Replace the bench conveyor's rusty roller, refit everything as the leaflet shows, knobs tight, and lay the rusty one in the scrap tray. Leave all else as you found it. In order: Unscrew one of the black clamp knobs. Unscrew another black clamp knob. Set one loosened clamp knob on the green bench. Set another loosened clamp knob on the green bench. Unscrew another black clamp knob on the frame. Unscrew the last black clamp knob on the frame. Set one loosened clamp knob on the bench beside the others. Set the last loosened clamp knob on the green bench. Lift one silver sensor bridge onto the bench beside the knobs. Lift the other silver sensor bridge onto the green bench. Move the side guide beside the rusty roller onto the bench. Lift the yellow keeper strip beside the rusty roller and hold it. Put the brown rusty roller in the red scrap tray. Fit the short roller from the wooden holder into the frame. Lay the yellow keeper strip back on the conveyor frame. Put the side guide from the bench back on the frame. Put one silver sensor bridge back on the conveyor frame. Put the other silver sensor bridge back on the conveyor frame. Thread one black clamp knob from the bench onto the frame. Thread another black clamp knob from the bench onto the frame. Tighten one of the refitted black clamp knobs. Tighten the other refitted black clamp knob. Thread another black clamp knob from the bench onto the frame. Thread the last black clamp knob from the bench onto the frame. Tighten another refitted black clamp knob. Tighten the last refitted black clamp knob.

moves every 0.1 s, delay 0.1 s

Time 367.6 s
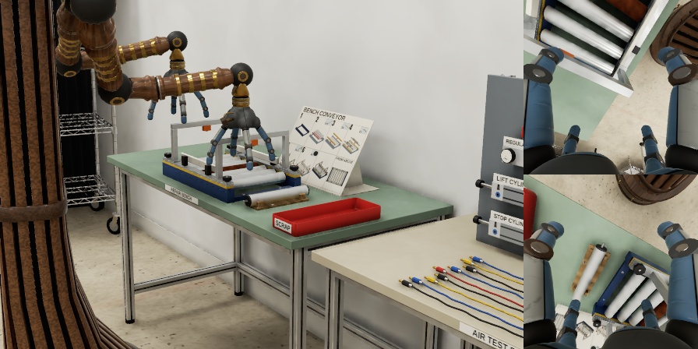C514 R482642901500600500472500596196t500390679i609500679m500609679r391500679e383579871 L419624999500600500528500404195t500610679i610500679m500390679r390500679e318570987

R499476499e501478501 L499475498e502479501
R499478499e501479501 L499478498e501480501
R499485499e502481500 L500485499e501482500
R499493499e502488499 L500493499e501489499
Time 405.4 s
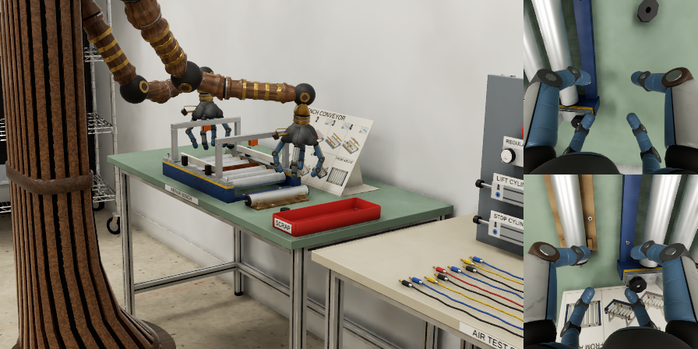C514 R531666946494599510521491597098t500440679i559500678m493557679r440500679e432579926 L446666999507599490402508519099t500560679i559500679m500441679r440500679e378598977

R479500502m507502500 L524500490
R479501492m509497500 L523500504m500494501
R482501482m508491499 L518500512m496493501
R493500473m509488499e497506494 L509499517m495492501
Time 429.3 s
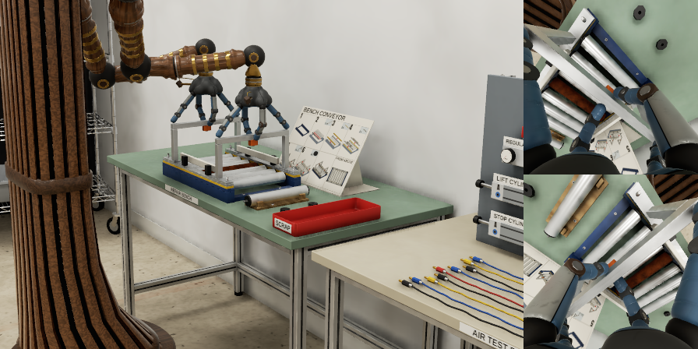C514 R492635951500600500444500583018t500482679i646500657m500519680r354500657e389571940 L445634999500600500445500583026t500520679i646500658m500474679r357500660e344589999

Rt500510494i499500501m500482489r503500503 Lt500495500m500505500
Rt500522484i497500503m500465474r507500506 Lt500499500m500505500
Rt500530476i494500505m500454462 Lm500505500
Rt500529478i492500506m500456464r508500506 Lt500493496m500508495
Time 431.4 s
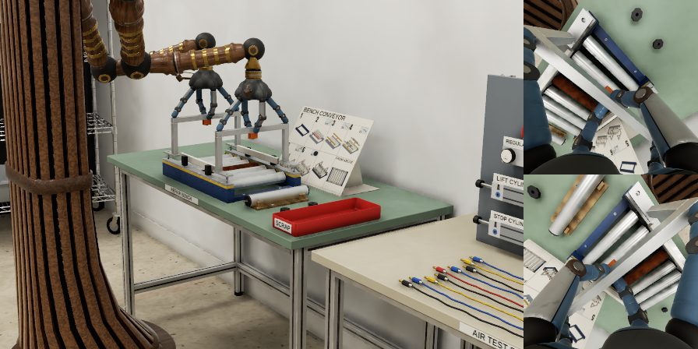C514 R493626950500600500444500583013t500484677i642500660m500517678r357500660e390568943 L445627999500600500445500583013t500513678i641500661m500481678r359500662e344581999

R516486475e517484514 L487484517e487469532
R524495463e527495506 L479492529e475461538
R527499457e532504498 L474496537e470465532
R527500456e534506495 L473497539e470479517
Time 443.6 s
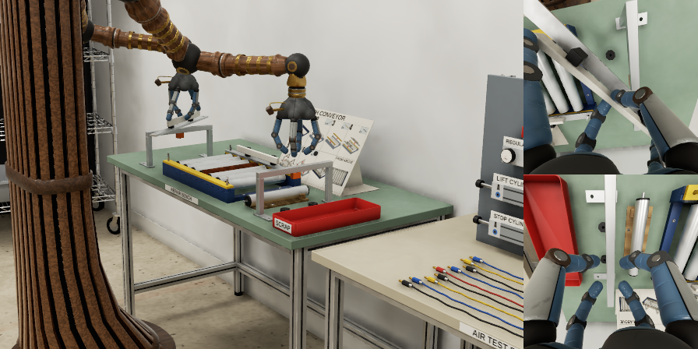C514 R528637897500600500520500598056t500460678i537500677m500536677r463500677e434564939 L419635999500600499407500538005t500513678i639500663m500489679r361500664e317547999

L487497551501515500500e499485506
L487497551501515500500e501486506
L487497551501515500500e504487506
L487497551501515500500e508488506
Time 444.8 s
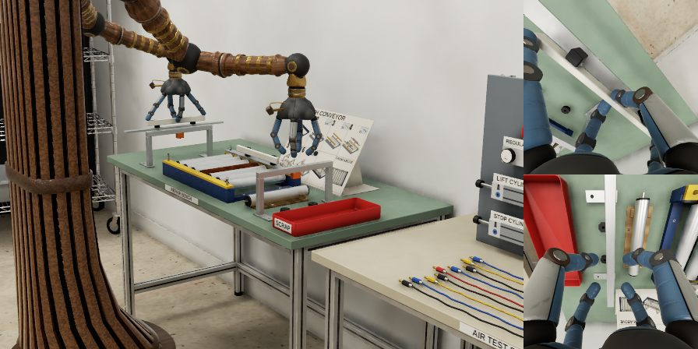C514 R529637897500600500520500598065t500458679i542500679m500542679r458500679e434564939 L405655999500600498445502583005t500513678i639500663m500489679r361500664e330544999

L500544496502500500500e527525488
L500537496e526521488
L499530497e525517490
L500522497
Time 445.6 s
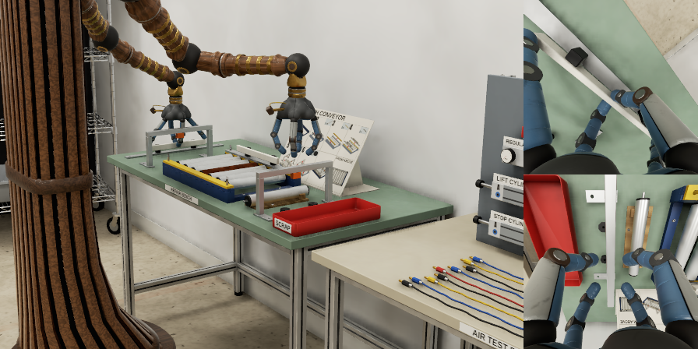C514 R528637896500600500520500598065t500458679i542500679m500542679r458500679e434564939 L405677999500600500445501583005t500513678i639500663m500489679r361499664e342555999

hold
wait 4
R500500498
hold
L500500497
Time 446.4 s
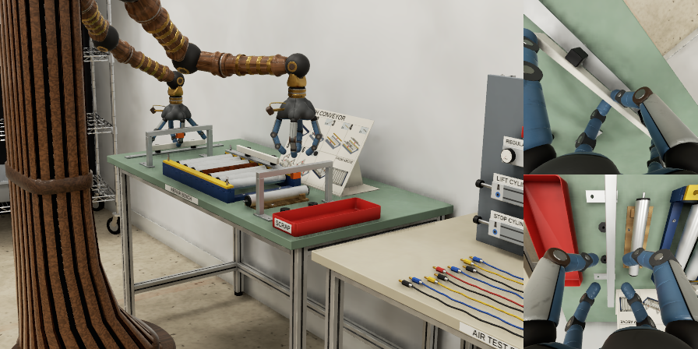C514 R529637896500600500520500598065t500458679i542500679m500542679r458500679e434564939 L405677999500600500445500583005t500513678i639500663m500489679r361500664e342555999

hold
L500501497t500480487i495500504m500529480r505500504
Lt500496498i499500501m500505497r501500501
L500501497501500500500t500501500i499500500m500499500r501500500
Lt500501500m500499500r500500499
L500501498500500500500t500502499i499500500m500499499r501500500
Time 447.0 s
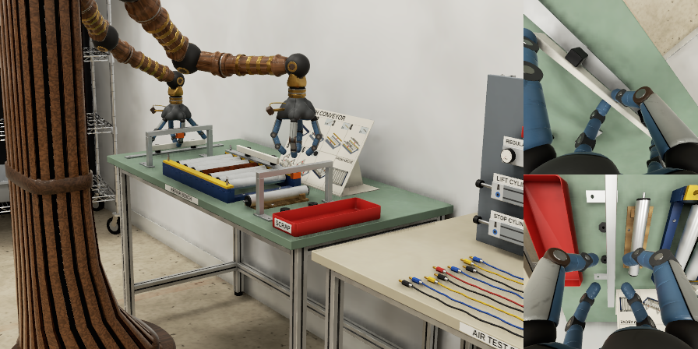C514 R529637896500600500520500598065t500458679i542500679m500542679r458500679e434564939 L405677999500600501445500583009t500516679i640500662m500487679r361500663e342555999

Lt500502499i498500502m500498499r502500502
L499496497t500507499i498500502m500491499r502500502
L499483497t500513500i500500501m500484499r499500499
L500468497t500516501i505500496m500482501r494500495
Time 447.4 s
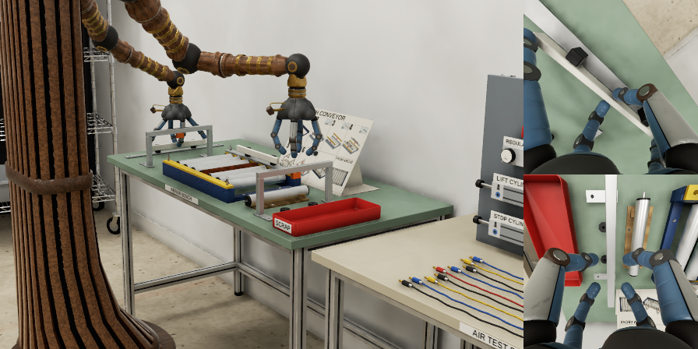C514 R529637896500600500520500598065t500458679i542500679m500542679r458500679e434564939 L405676999500600500445500583018t500520678i639500663m500482678r361500664e341555999

L499455498t500517501i506500495m500482501e482478513
L499447498499500500500t500517500m500482501e483473514
L500441498t500518500i504500496m500482500r498500498e483472512
L501443491499498500500t500511500e482474510
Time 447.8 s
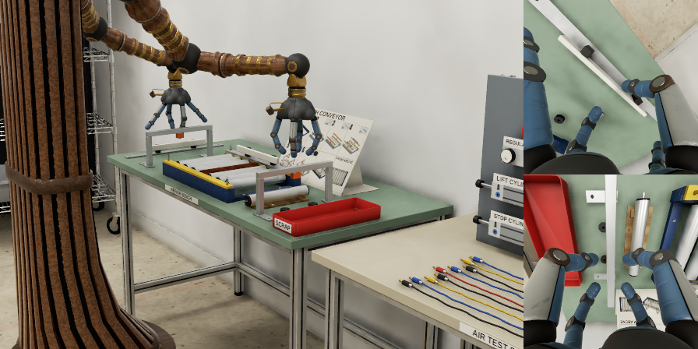C514 R528637896500600500520500598065t500458679i542500679m500542679r458500679e434564939 L405656999500600501445499583061t500542679i643500660m500461679r355500659e330545999

L503453475499493500500e479480506
L506467459499488500500i504500496e481489502
L507483447499485500500i503500497e486500499
L508495441498483500500e488509495
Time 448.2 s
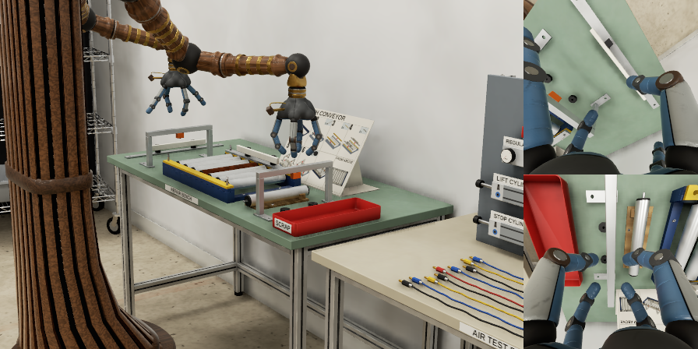C514 R529637896500600500520500598065t500458679i542500679m500542679r458500679e434564939 L407638999500600502434499575079t500550679i643500660m500451679r354500658e318536999

L508500439498483500500e492513494
L508500439499483500500i503500497e495514494
L509501438499482500500e498516493
L509501438498483500500e502517493
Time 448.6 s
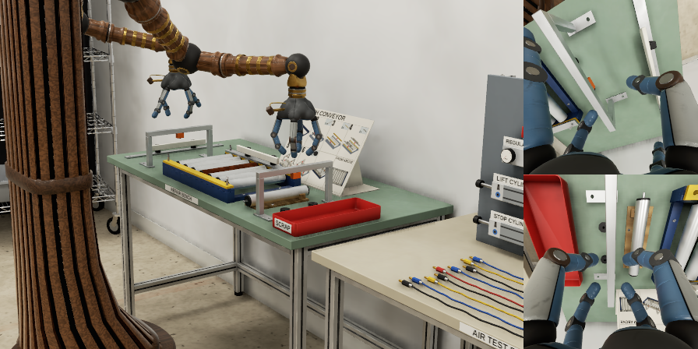C514 R529637896500600500520500598065t500458679i542500679m500542679r458500679e434564939 L410638999500600501416500555080t500550679i641500662m500451679r354500658e311540999

L508499440499483500500i503500497
L508500440499483501500
L508500439499483501500i503500497
L508500439499483500500i503500497
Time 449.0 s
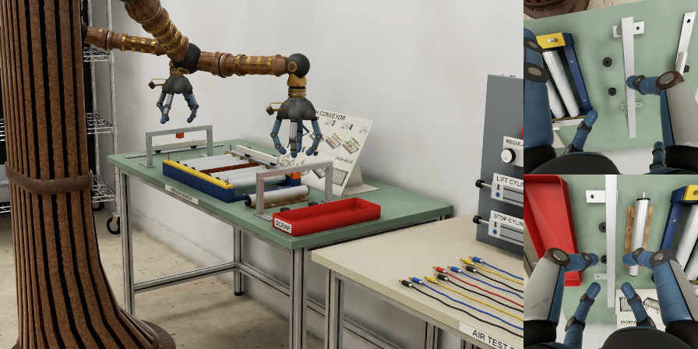C514 R529637896500600500520500598065t500458679i542500679m500542679r458500679e434564939 L414638999500600501405500530080t500550679i640500663m500451679r354500658e310549999

L508500440499483500500i503500497
L508500440499483500500i503500497e516525487
L508500439500483500500e519525486
L508500440500483501500i505500496
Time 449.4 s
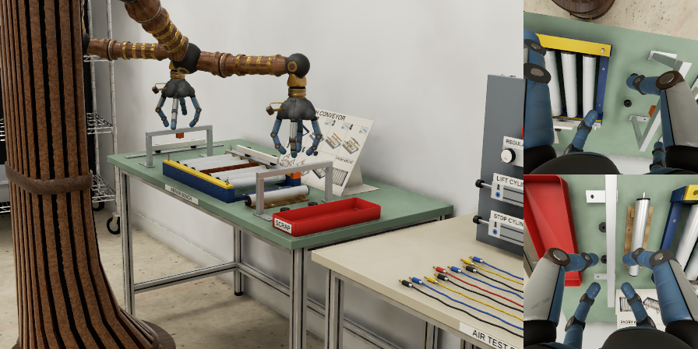C514 R529637896500600500520500598065t500458679i542500679m500542679r458500679e434564939 L417638999500600500400500503080t500550679i637500665m500451679r354500658e314560999

L508500440499483501500
L509504441499484500500
L511511442500484500500i505500496
L513519446500484500500i505500496
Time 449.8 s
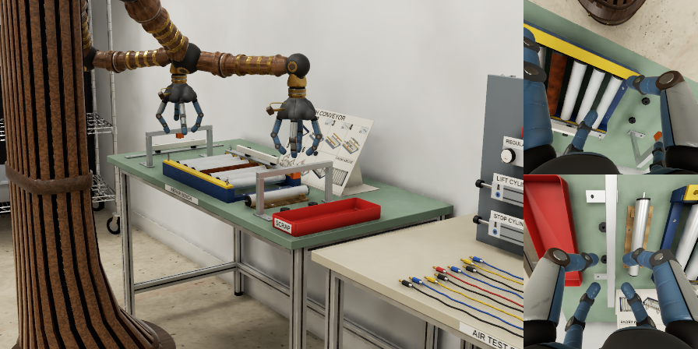C514 R529637896500600500520500598065t500458679i542500679m500542679r458500679e434564939 L422640999500600500403500476080t500550679i642500661m500451679r354500658e323574999

L516527455500485500500
L518533463500487500500
L516534470500489499500
L514530477500492499500i502500498
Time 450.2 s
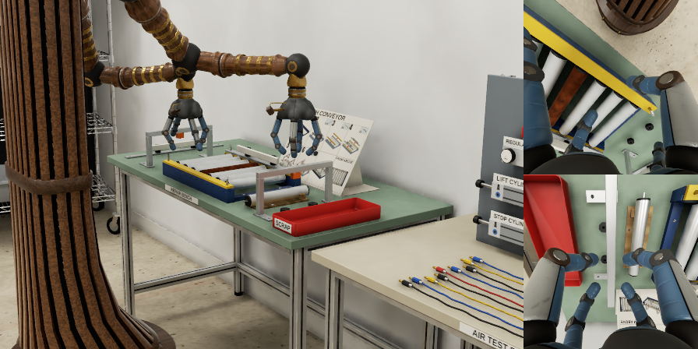C514 R529637896500600500520500598065t500458679i542500679m500542679r458500679e434564939 L430655979499600500412499453080t500550679i644500659m500451679r354500658e335590999

L511525482500494499500e512511484
L509520486500495499500
L506514489500496499500
L504509493500497499500i503500497
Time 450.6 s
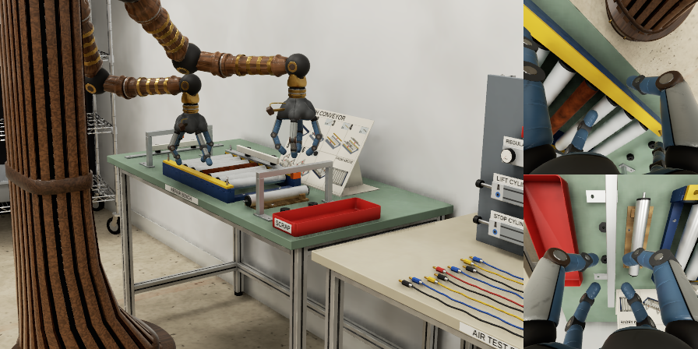C514 R529637896500600500520500598065t500458679i542500679m500542679r458500679e434564939 L434664973499600500416499445080t500550679i644500660m500451679r354500658e339594999

L501503496
hold
hold
hold
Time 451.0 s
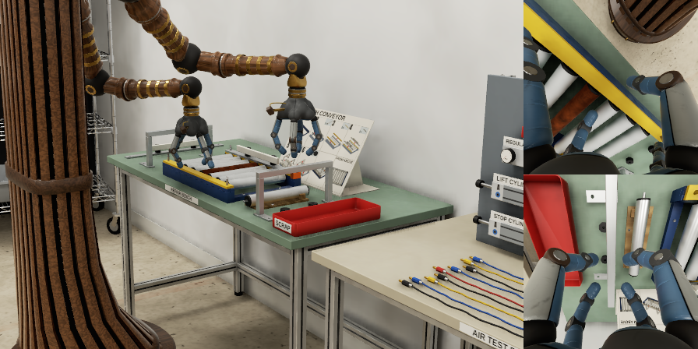C514 R529637896500600500520500598065t500458679i542500679m500542679r458500679e434564939 L435665972500600500417500445080t500550679i644500660m500451679r354500658e339595999

L500505500t500495500i502500498m500504500
L500510500
L500510499t500495500m500504500
L500509499t500495500i503500497m500504500
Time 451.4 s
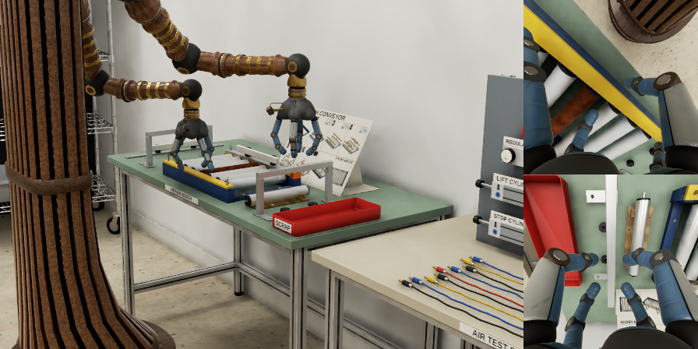C514 R529637896500600500520500598065t500458679i542500679m500542679r458500679e434564939 L435669972500600500417500445071t500545679i643500661m500454679r354500658e339595999

L499508499t500495500m500504500
L499506500t500495500m500504500
L500504499t500495500m500504500
L500503499t500495500m500504500
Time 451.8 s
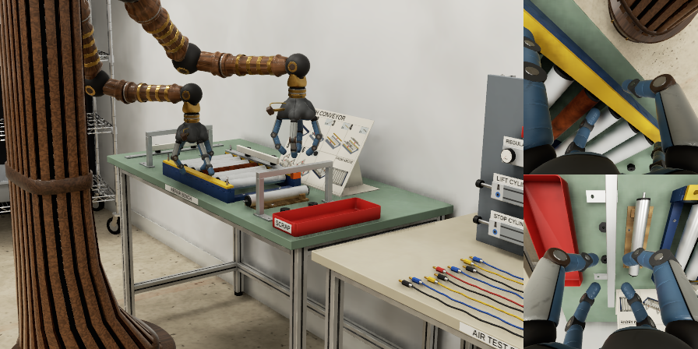C514 R529637896500600500520500598065t500458679i542500679m500542679r458500679e434564939 L435672972500600500417500445062t500540679i642500661m500458679r354500658e339595999

Lt500495500m500504500
Lt500495500m500504500
Lt500495500m500504500
Lt500495500m500504500
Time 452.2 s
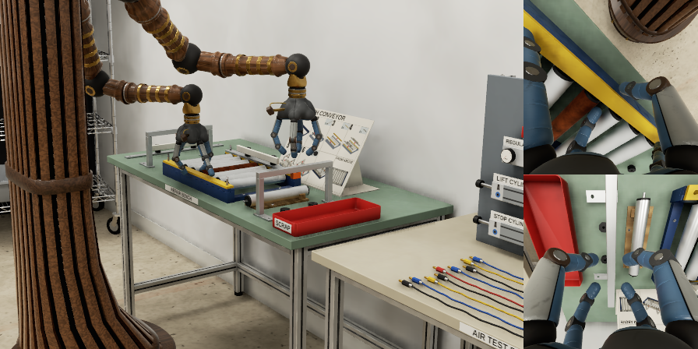C514 R529637896500600500520500598065t500458679i542500679m500542679r458500679e434564939 L435672972500600500417500445051t500533679i642500661m500462679r354500658e339595999

Lt500495500m500504500
Lt500495500m500504500
Lt500495500m500504500
Lt500495500m500505500
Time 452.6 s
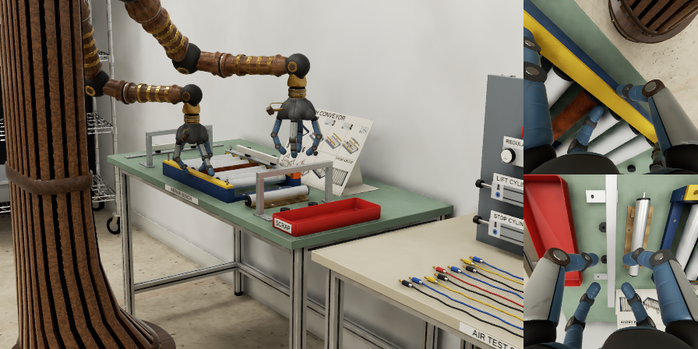C514 R529637896500600500520500598065t500458679i542500679m500542679r458500679e434564939 L435672972500600500417500445040t500527679i642500661m500467679r354500658e339595999

Lt500495500m500505500
Lt500500499m500505500
Lt500501499m500505500
Lm500505500
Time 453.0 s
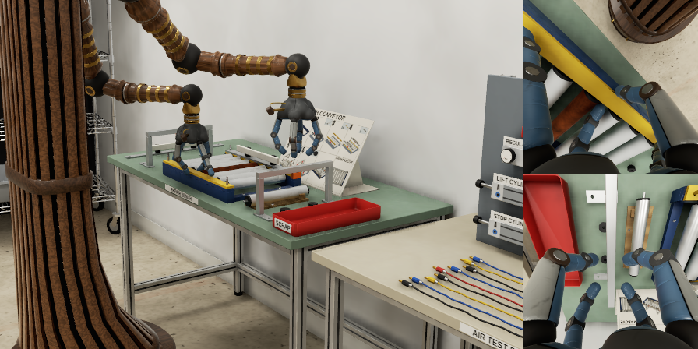C514 R529637896500600500520500598065t500458679i542500679m500542679r458500679e434564939 L435672972500600500417500445032t500525679i642500661m500473679r354500658e339595999

Lm500505500
Lm500505500
Lm500505500
L499499499m500505500
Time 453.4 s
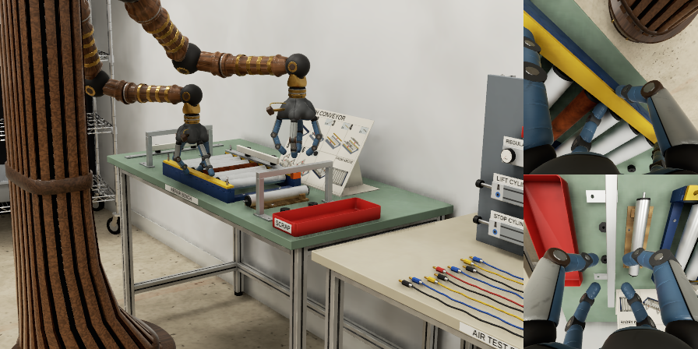C514 R529637896500600500520500598065t500458679i542500679m500542679r458500679e434564939 L435672972500600500417500445028t500526679i642500661m500478679r354500658e339595999

L499495499t500494497i503500497m500509495r501500501
L499490499t500481490i500500499m500526483r505500505
L499487499t500470481i497500503m500540469r508500506
L499487499t500468479i494500505m500542466r508500506
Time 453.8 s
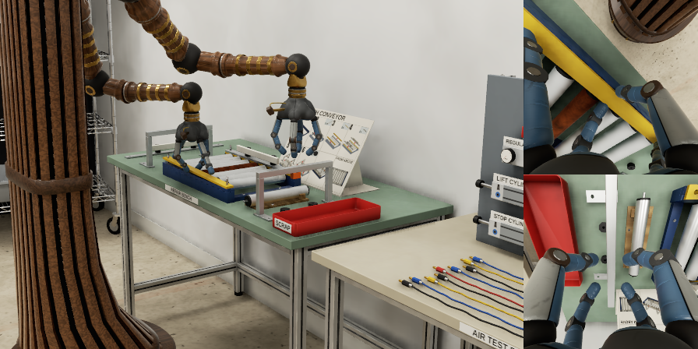C514 R529637896500600500520500598065t500458679i542500679m500542679r458500679e434564939 L435669972500600500417500445024t500524678i640500663m500481678r356500660e339595999

L499487499i494500505r508500506
L500487499i493500505r508500506
L499487499i494500504r508500505
R498499501 L499485499i496500503r508500505
